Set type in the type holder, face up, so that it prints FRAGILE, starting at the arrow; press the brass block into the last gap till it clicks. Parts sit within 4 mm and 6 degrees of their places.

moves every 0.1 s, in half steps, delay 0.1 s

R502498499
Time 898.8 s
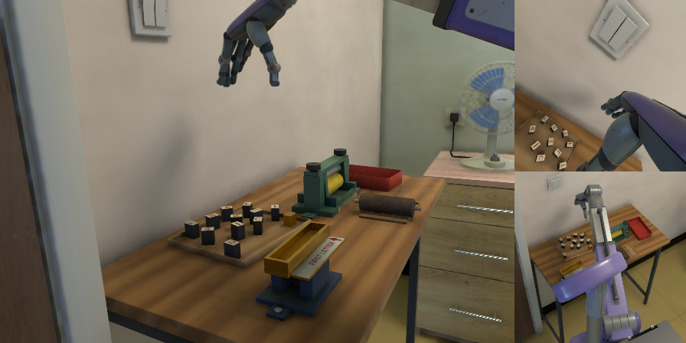C514 R495504435500600500421500561093t515490622i521603619m504605623r487605619l472601598e533464403

B500498502
B499493506
B497486512
B495479518
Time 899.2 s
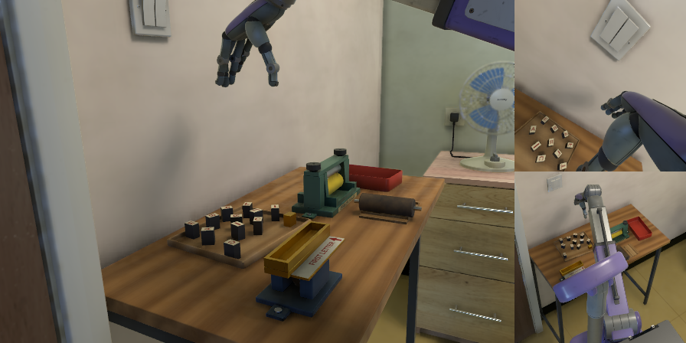C514 R494504435500600500420500560093t515490622i521603619m504605623r487605619l472601598e533463403

B494472525
B493465531
B493459537
B492453542
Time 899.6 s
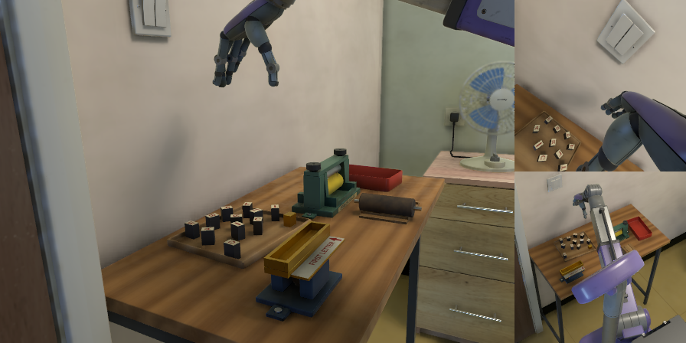C514 R494504434500600500416500554093t515490622i521603619m504605623r487605619l472601598e534463404

B491447548
B490442552
B489438555
B489433559
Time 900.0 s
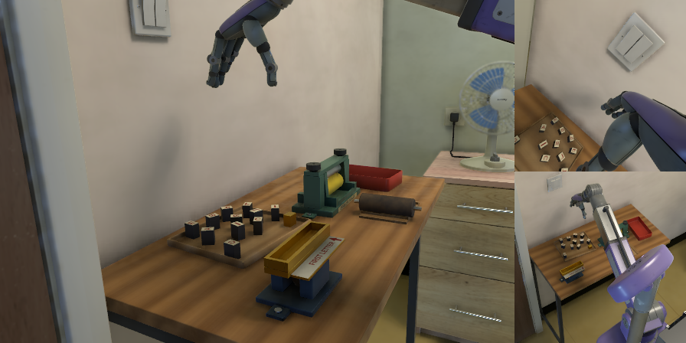C514 R492504431500600500409500542093t515490622i521603619m504605623r487605619l472601598e536463407

B489430562
B489427565
B488426566
B488425567
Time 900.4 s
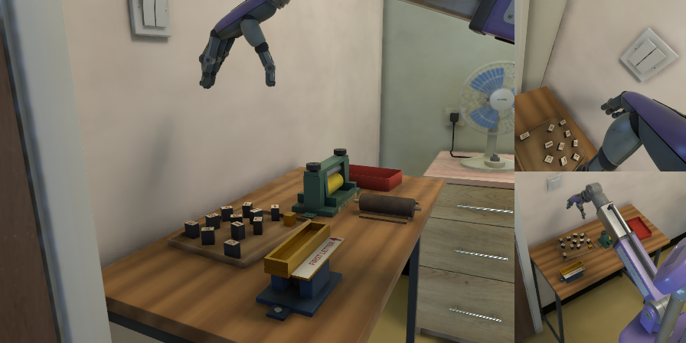C514 R490504427500600500403500525093t515490622i521603619m504605623r487605619l472601598e538463412

B488424568
B488424567
B488424567
B488425566
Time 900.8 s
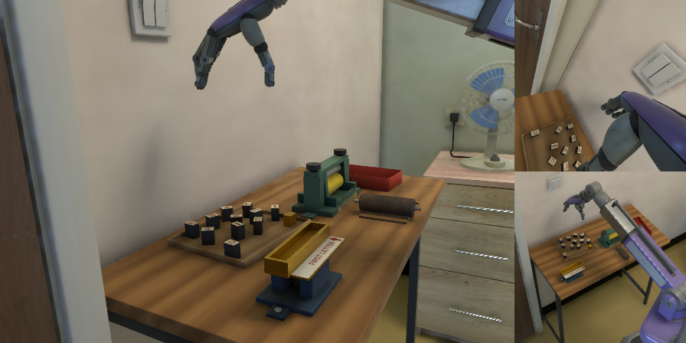C514 R489504423500600500400500507093t515490622i521603619m504605623r487605619l472601598e539463417

B489428564
B489432561
B490435558
B490440554
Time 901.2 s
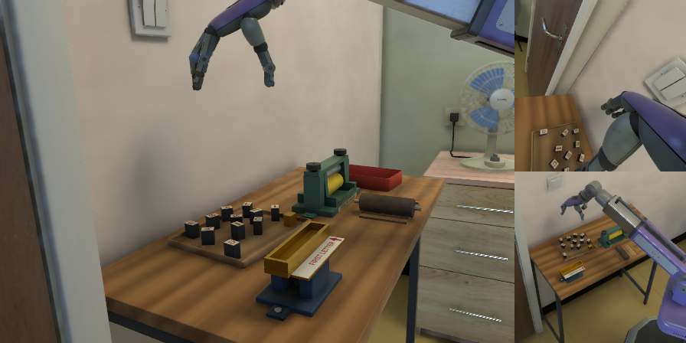C514 R489504419500600500401500488093t515490622i521603619m504605623r487605619l472601598e539463422

B491444550
B491449545
B492455540
B493462534
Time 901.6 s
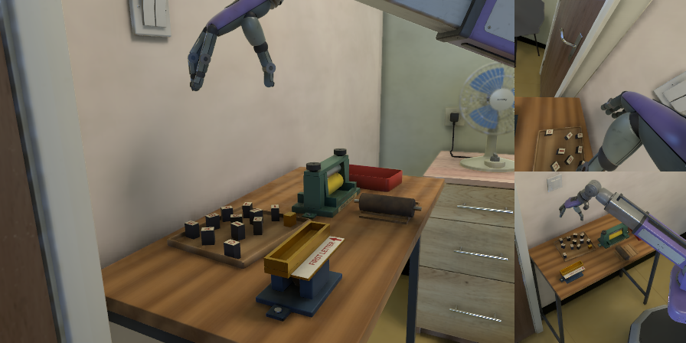C514 R490504416500600500403500475093t515490622i521603619m504605623r487605619l472601598e539463426

B494469528
B495475523
B496482517
B497489510
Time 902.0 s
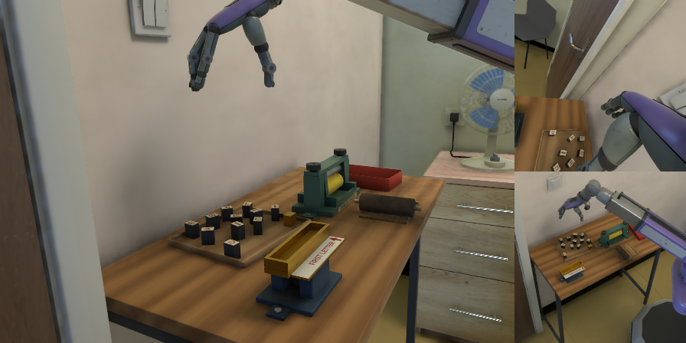C514 R490504414500600500405500467093t515490622i521603619m504605623r487605619l472601598e538463428

hold
hold
hold
hold
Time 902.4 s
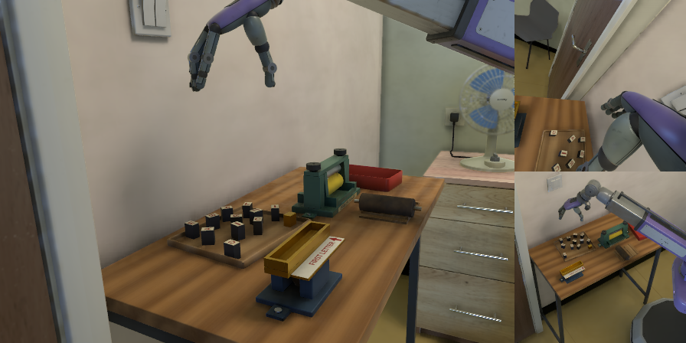C514 R490504414500600500406500466093t515490622i521603619m504605623r487605619l472601598e538463428

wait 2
Ri499500500m500491501r500497501
Ri497500500m500472498r500478503l501490505
Ri495500500m501447483r501450493l503466506
Rm502445468r503435467l507442491
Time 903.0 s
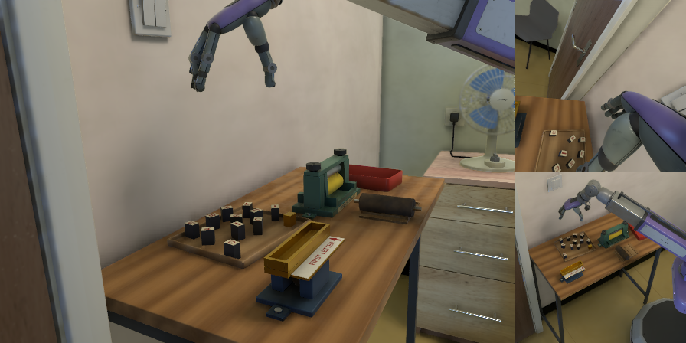C514 R490504414500600500406500466093t515490622i520603619m504593624r487599621l472599600e538463428

Ri497500500m502463468r503453460l508447473
Rr502478467l504468472
Rm501495491r501495489l504488478
Rr501499497l503496490
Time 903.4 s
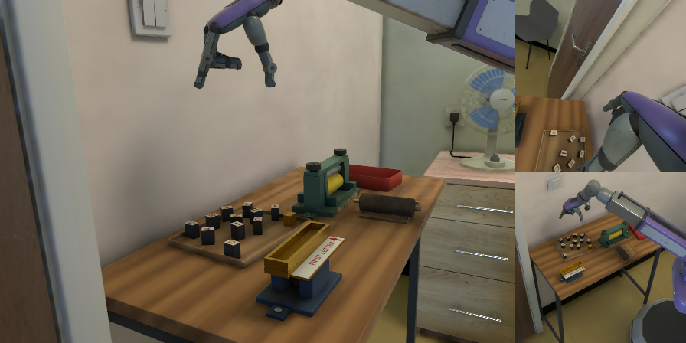C514 R490504414500600500406500466066t515490622i516603619m506538590r490533584l479536582e538463428

R501500504500498500500t500503500i500498501r501499496l502498494
R502508510500490500500t500506500i500495502
R502520523503480501500t500509500i500492502l501500499
R505538541503464503500t500510500i500491502
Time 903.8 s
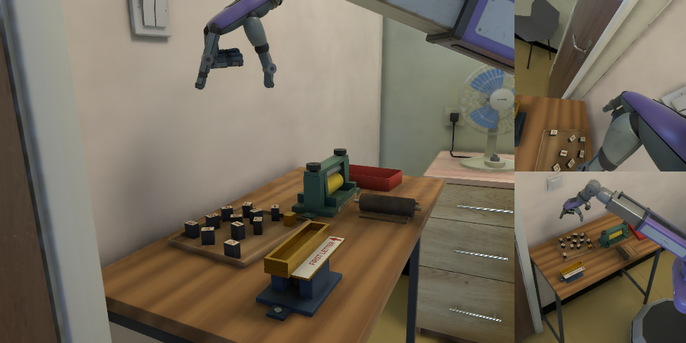C514 R490505415500600500407500464061t515493622i515601619m506536587r492531579l481532571e538464429

R504554554505450502500t500511500i500491502
R506566564506442504500t500511500
R505574569506438504500t500510500i500495501
R507580568505438507500t500508500i500493501
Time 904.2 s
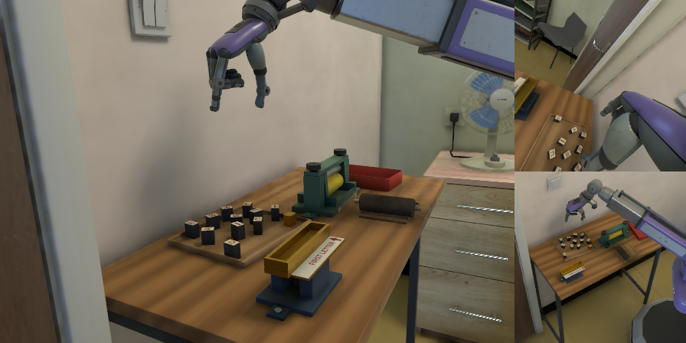C514 R491515424498600503421500438042t515506622i515590622m506536587r492531578l482532571e535472442

R505582567505438509500t500506500i500491501
R507588562507442512500t500505500i500490501
R506592560508446514500t500504500
R507596551506454510500t500504500
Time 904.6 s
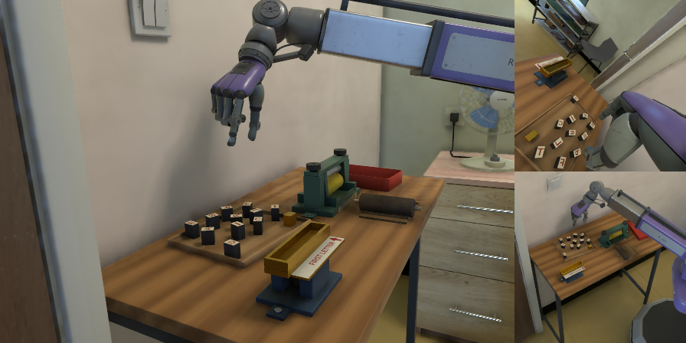C514 R491531437490599504453499412029t515515622i516581623m507536587r492531578l482532571e530486457

R504594539504464505500t500505500i500496500
R502584523501478497500t500501499i500499500m500500499
R501568513499490492500t500495500i500497500m499500500
R500546506499496492500t500498500
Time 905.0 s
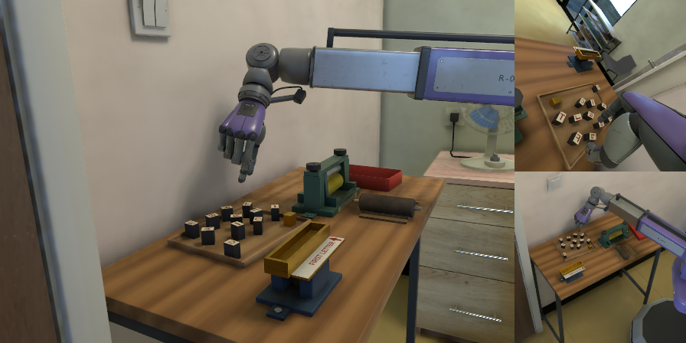C514 R492550445484599503477500403021t515520622i516575623m507536587r492531578l482532571e527502466

R501526502t500503500
R502510499i499499500
R502502499t500504500m501500500
hold
